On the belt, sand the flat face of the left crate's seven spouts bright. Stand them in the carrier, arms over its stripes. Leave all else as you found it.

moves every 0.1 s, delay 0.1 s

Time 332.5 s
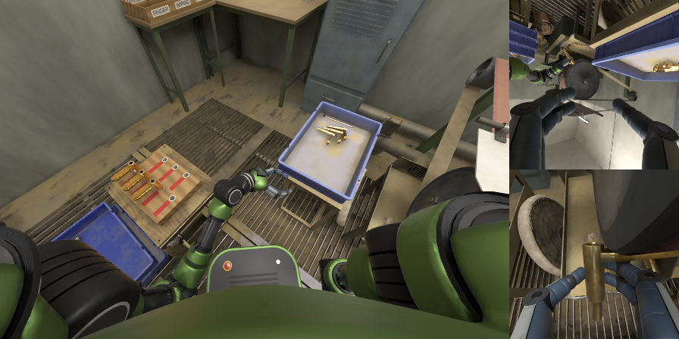C559 R662702279541575552578500438020t500482644i512519646m488518646e567660244 L533652322594535501498503600051t500535645i512466646m488467647e443660232 E496558

hold
hold
R499496499
hold
hold
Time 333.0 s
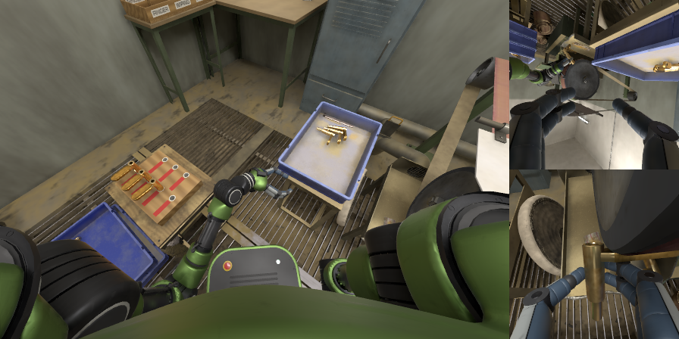C559 R662702279542575552578499438020t500482644i512519646m488518646e567660244 L533652322594535501498503600051t500535645i512466646m488467647e443660232 E496558

R499495499
hold
R499496499
hold
hold
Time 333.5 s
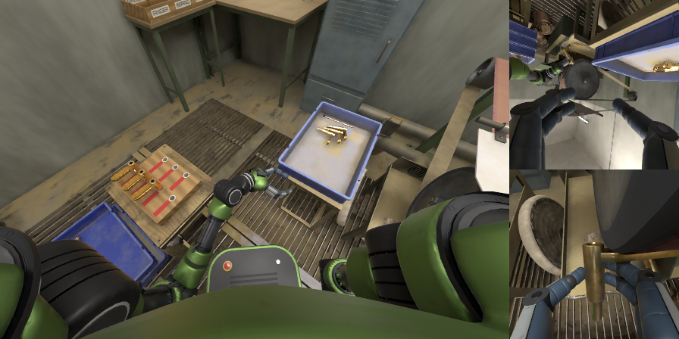C559 R662702279542575552579499438020t500482644i512519646m488518646e567660244 L533652322594535501498503600051t500535645i512466646m488467647e443660232 E496558

hold
hold
hold
hold
hold
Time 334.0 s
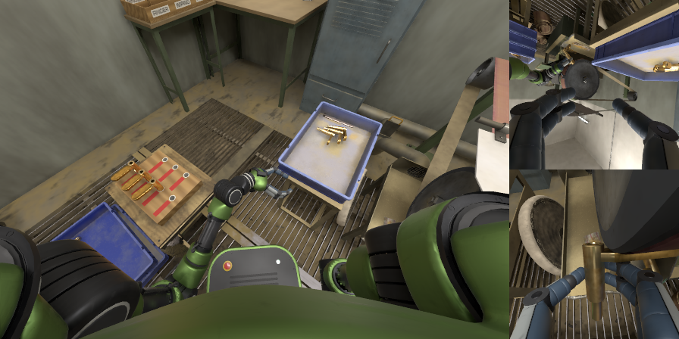C559 R662702279542575552579499438020t500482644i512519646m488518646e567660244 L533652322594535501498503600051t500535645i512466646m488467647e443660232 E496558

hold
hold
hold
hold
hold
